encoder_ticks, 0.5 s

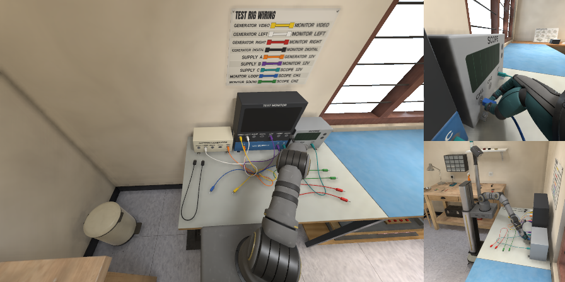R joints 27 66 -17 65 26 -4 54, 607 -415 50, 70 -1 -71, -1 -100 0, 0, tips 14 31 103, 13 48 105, 6 38 53. Torso joints 563. Base. Head -3 45. Camera 20 153 718, 71 -4 -71, -5 -100 0
2354,2798,1850,2789,2338,2006,2658,0,14,31,103,13,48,105,6,38,53,563,0,0,2048,2014,2559

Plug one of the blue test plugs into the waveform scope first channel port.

2334,2818,1824,2759,2357,2023,2668,0,19,64,84,21,15,83,6,38,53,563,0,0,2048,2012,2559
